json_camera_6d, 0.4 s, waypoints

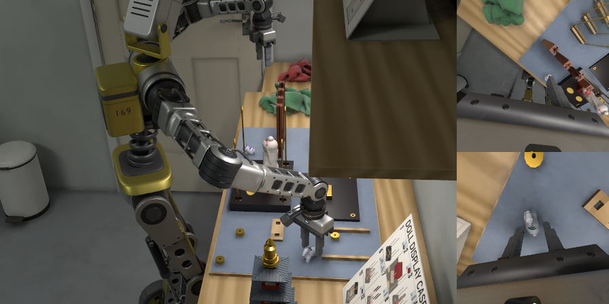R 234 266 1677, 6 84 54, -65 -38 66, 40. L 126 -330 2141, 7 84 53, 38 47 -79, 57. Base. Camera 1186, -6 -84 -54
{"right": {"position": [0.234, 0.266, 1.677], "rotation": [-0.759, 0.388, -0.522, -0.648, -0.377, 0.662], "gripper": 0.040}, "left": {"position": [0.126, -0.330, 2.141], "rotation": [0.921, -0.258, 0.292, 0.384, 0.473, -0.793], "gripper": 0.057}, "base": [0.000, 0.000, 0.000]}

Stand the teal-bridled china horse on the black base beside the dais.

{"right": {"position": [0.235, 0.272, 1.681], "rotation": [-0.759, 0.390, -0.521, -0.648, -0.376, 0.662], "gripper": 0.036}, "left": {"position": [0.126, -0.330, 2.141], "rotation": [0.921, -0.258, 0.292, 0.384, 0.473, -0.793], "gripper": 0.057}, "base": [0.000, 0.000, 0.000]}
